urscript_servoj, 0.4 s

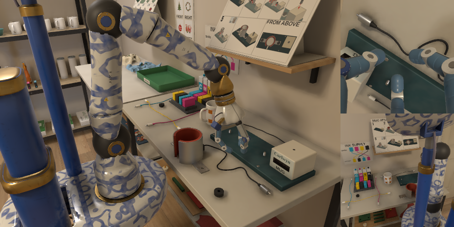R joints 2 0 -14 125 -16 43 -94, 410 -151 112, 15 -25 -96, 4 97 -24, 35, tips 0 -26 147, 22 13 147, -22 13 147. Torso joints 412. Base. Camera -66 -675 561, 39 82 -43, 89 -46 -6
servoj([0.0402, 0.0056, -0.2414, 2.1776, -0.2826, 0.7559, -1.6405])
rq_move(191)
set_thumb([0.000, -0.026, 0.147])
set_index([0.022, 0.013, 0.147])
set_middle([-0.022, 0.013, 0.147])
set_torso([0.412])
set_base([0.000, 0.000, 0.0000])

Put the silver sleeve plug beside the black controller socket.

servoj([0.0923, 0.0710, -0.2859, 2.1972, -0.3200, 0.6165, -1.6822])
rq_move(190)
set_index([0.023, 0.013, 0.147])
set_middle([-0.023, 0.013, 0.147])
